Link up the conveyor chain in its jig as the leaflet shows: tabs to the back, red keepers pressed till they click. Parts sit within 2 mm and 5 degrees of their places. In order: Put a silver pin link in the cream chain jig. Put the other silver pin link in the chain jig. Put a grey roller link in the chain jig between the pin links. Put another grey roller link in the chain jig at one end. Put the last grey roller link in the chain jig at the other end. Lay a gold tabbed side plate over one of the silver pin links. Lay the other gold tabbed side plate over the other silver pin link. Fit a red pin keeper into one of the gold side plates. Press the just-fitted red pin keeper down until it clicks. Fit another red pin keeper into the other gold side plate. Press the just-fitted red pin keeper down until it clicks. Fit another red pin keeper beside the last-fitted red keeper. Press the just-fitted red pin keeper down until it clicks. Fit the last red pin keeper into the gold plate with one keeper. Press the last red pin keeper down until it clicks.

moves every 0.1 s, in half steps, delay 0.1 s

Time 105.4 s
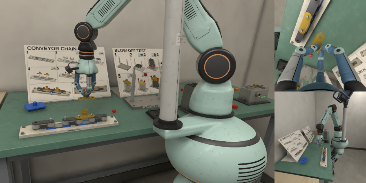C518 R451571448500600500454500589000t500491646i506505645m494505645e516451439

hold
hold
hold
R486502489500502500500
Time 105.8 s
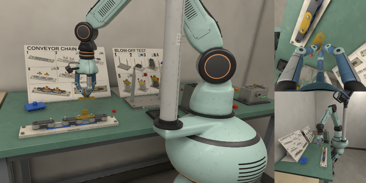C518 R451571448500600500454500589000t500491646i506505645m494505645e516451439

R468504476500504500500
R442510454500506500500
R423514436500508500500
R422522434498506499500
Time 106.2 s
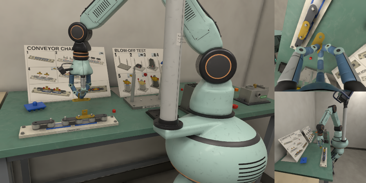C518 R444572443500600500457500590000t500491646i506505645m494505645e511454436

R432526441497504500500
R453522459499502502500
R469514474
R485508486
